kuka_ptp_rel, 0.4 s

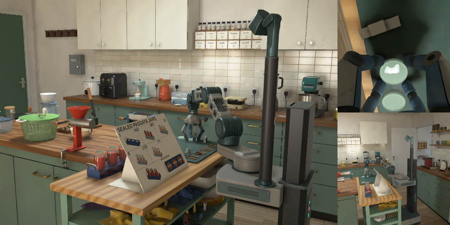R joints 34 10 50 58 -1 72 -84, 568 -441 26, 0 0 -100, 76 65 0, 57, tips 0 -38 157, 38 0 158, 0 38 158, -37 0 158. Torso joints 579. Base. Camera -393 1576 578, 49 -86 -17, -87 -49 1

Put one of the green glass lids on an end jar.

PTP_REL {A1 -0.08, A2 -0.31, A3 0.11, A4 -0.11, A5 1.30, A6 0.04, A7 -0.87}
GRIP(36.5)
SET_thumb({thumb_x 0.0, thumb_y 5.0, thumb_z -1.4})
SET_index({index_x -7.8, index_y 0.0, index_z -2.8})
SET_middle({middle_x 0.0, middle_y -8.2, middle_z -2.6})
SET_ring({ring_x 8.6, ring_y 0.0, ring_z -3.3})
